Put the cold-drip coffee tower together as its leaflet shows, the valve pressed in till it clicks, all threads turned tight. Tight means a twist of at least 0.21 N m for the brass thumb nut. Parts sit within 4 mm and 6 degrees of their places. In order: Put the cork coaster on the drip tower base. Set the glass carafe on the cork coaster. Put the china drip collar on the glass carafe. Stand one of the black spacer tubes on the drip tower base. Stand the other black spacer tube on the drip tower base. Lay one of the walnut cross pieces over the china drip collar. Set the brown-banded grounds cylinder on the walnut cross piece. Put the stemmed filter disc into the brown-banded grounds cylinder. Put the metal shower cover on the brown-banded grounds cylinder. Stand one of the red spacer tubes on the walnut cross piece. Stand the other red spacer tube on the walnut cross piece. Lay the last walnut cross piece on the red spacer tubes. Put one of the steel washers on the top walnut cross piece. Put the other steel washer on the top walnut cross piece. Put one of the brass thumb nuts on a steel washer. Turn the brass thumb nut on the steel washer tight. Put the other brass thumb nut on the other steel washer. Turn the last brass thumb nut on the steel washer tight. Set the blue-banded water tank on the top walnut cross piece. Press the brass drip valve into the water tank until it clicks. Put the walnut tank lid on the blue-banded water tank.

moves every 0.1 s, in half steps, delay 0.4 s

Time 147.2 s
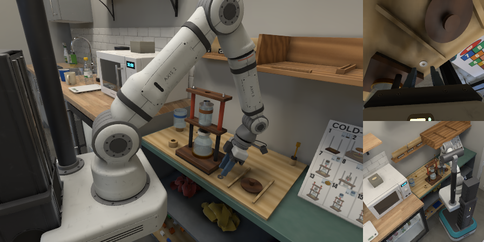C523 R542614405462593501496500400035e520479387

R494514499
R488528501502498498500
R486532500
R488524501
R494514499
R498506500
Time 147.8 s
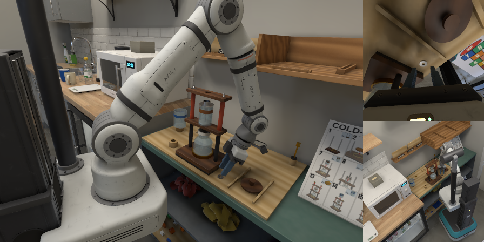C523 R541616404462593501496500400035e521480387

hold
R500498500500500500465
hold
R500500500
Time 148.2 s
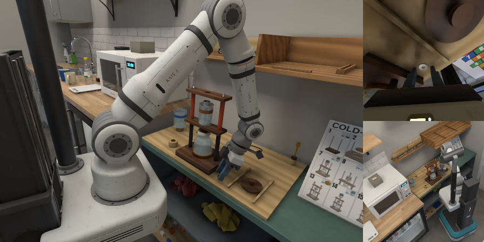C523 R539620405463593502497501400035e523482388

hold
hold
hold
hold
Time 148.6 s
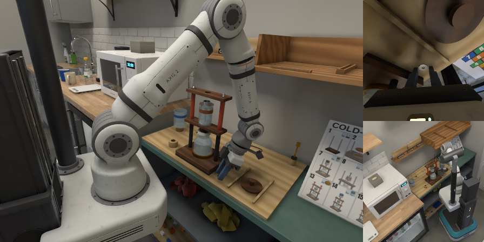C523 R539620405463593502497501400022e523482388

hold
R500480496500498500500
R499458490500494498500
R499434474500486496500
R495420457500478496500
R492410449500472496500
R486404448498468496500
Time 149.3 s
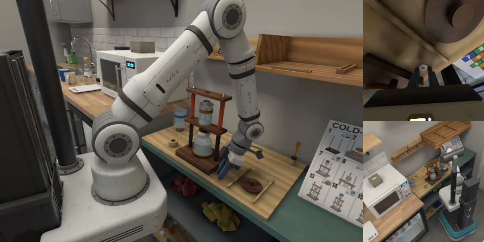C523 R539619404463593502497500400021e522481388

R481400453498464498500
R479398461498462498500
R473396471500462498500
R470396480500462498500
